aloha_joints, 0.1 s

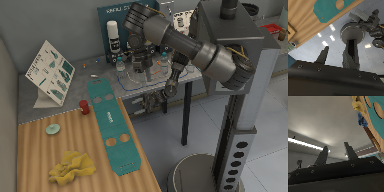R joints 16 23 -80 73 45 36 -21, 460 -44 146, 63 71 31, -16 51 -85, 52. L joints 117 -14 -115 100 -70 36 -7, 389 9 368, -16 30 -94, -43 -88 -21, 46. Torso joints 929. Base. Camera 359 988 1144, 4 -75 -66, -100 0 -5
[2.046, -0.237, -1.998, 1.748, -1.221, 0.625, -0.126, 0.42, 0.279, 0.397, -1.391, 1.269, 0.786, 0.624, -0.363, 0.47, 0.929, 0.000, 0.000, 0.000]

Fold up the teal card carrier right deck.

[1.924, -0.206, -2.044, 1.735, -1.247, 0.444, 0.356, 0.42, 0.256, 0.332, -1.438, 1.393, 0.841, 0.189, -0.701, 0.47, 0.929, 0.000, 0.000, 0.000]
